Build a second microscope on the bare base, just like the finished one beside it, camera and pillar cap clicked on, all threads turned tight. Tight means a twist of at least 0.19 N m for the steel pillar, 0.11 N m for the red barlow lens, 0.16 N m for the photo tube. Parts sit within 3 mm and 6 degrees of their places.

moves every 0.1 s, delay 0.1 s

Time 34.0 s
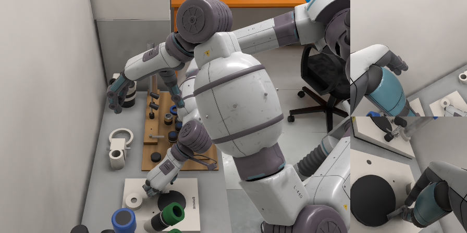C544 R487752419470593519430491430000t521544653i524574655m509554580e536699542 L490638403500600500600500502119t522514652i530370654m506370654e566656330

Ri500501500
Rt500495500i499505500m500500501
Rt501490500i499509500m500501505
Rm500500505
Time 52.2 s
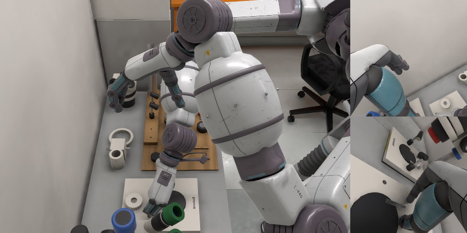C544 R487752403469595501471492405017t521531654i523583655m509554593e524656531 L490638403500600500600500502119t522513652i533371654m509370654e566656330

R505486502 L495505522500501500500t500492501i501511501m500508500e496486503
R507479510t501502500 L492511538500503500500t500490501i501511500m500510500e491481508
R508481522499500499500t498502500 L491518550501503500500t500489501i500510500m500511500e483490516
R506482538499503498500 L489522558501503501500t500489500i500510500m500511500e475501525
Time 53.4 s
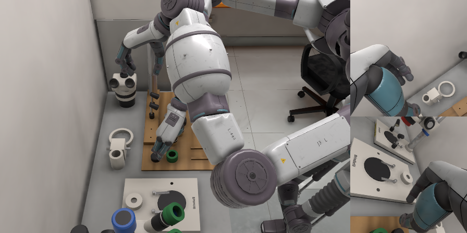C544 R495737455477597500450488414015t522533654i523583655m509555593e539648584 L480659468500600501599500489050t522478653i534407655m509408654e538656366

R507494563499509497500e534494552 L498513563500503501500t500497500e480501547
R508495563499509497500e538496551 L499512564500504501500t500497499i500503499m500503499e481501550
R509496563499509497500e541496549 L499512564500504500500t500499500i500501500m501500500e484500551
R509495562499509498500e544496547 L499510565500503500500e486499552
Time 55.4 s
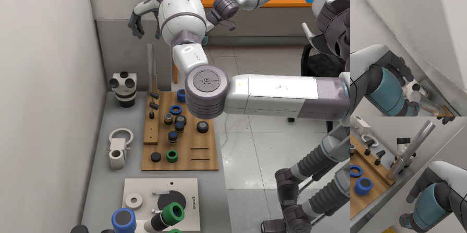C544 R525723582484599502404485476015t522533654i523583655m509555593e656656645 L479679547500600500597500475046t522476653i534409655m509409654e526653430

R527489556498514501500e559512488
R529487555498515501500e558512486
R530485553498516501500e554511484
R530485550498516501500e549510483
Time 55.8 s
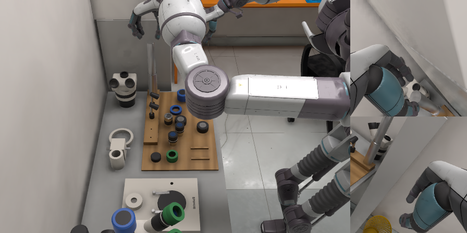C544 R537718605483599502401483497015t522533654i523583655m509555593e681661639 L479679546500600500597500476046t522476653i534409655m509409654e526653430

R528486546498515500500e541509484
R522490536498512500500e530506487
R513493525499509500500e517505491
R506498513 Le498504500
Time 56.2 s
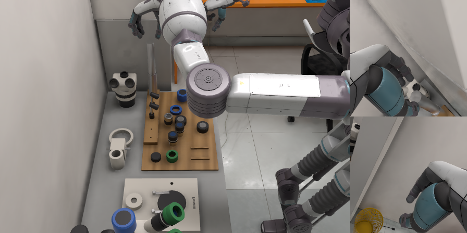C544 R546713620483598502403482515015t522533654i523583655m509555593e694664633 L479678546500600500597500476046t522476653i534409655m509409654e526653430

Re501502499
hold
R501503500
L501504500
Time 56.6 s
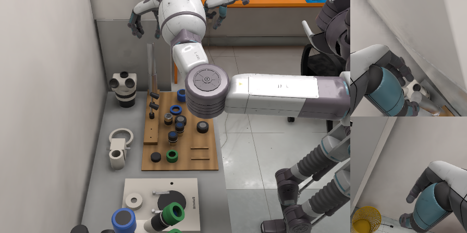C544 R547713622483599503403483516015t522533654i523583655m509555593e694665633 L479679546500600500597500476046t522476653i534409655m509409654e526653430

L500507500
L500517500
L500523499
L500524500
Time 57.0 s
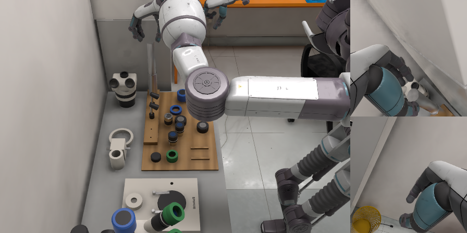C544 R547713622483599503403483516015t522533654i523583655m509555593e694665633 L479685546500600500597500476046t522476653i534409655m509409654e526656429

L500521500
L501516500
L500508499
hold
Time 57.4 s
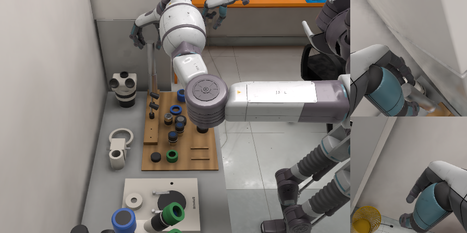C544 R547713622483599503403483516015t522533654i523583655m509555593e694665633 L479691546500600500597500476046t522476653i534409655m509409654e526661428

L500500500
hold
Lt500499500i500503500m500502500
Lt500496500i500506500m500505500
Li500506500
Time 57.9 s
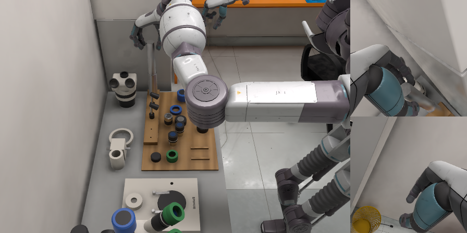C544 R547713622483599503403483516015t522533654i523583655m509555593e694665633 L479691546500600500597500476043t522475653i534412655m509411654e526661428

Lt500496500i500506500m500505500
Lt499496500i500506500m500505500
Li500506500m500505500
Lt500496500i500506500m500505500
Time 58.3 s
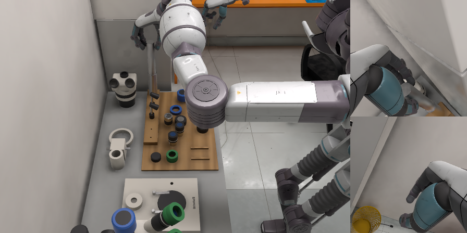C544 R547713622483599503403483516015t522533654i523583655m509555593e694665633 L479691546500600500597500476031t521470653i534419655m509417654e526661428

Lt500496500i500506500m500505500
Lt500496500i500506500m500505500
Lt500501500i500501499m500505500
Lm500505500
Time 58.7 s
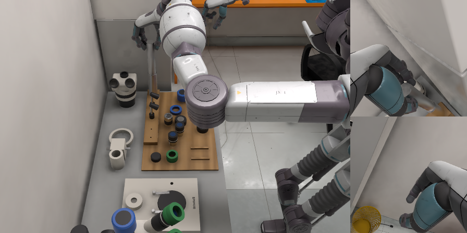C544 R547713622483599503403483516015t522533654i523583655m509555593e694665633 L479691546500600500597500476026t521469653i534423656m509422655e526661428

Lt501493499i499506499m500502499
Lt502481496i499511498m500505497
Lt502476494i498513497m500507496
Lt502478494
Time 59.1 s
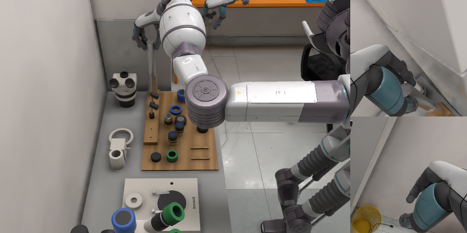C544 R547713622483599503403483516015t522533654i523583655m509555593e694665633 L479691546500600500597500476023t521467653i534424655m509423654e526661428

Li497513496m500509497
hold
hold
L500494500
L500487500e498490500
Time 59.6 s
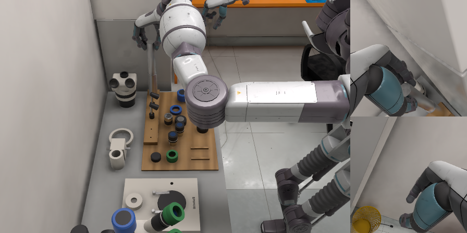C544 R546713622483599503403483516015t522533654i523583655m509555593e694665633 L479691546500600500597500476023t521467653i534425655m509424655e526661428

L500478499t503477494i498514495m499509496e498485500
L502469496t504474492i498515494m499510495e499482499
L506455488t504471491i497516494m499512494e499479492
L508448478t504470491i496517494e499476484
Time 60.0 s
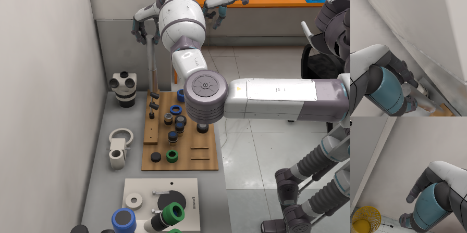C544 R546713622483599503403483516015t522533654i523583655m509555593e694665633 L480680545500600500597500476022t521467653i535425655m509424654e526654427

L508451464500498499500e499479472
L508458453501495499500i497517494e500482464
L505471443500491498500e501476454
L501478439500489499500e504469448
